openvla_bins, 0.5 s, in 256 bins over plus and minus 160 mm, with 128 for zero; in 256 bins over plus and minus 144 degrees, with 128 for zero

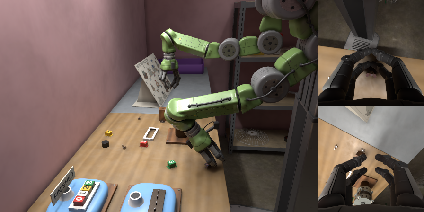R 60 -111 1316, 4 93 37, 94 -16 31, 19, tips 19 -17 146, 18 18 146, -18 18 147, -18 -18 147. L 221 203 907, 63 73 27, -3 38 -93, 0, tips 18 7 146, 18 -5 147, -18 -7 147, -18 6 147. Base. Camera 563, -4 -93 -37

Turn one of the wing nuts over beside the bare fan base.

128 128 128 128 128 128 39 128 128 128 128 128 128 128 128 128 128 128 128 131 118 124 128 129 127 0 128 133 129 128 124 129 128 123 129 128 133 129 128 128 128
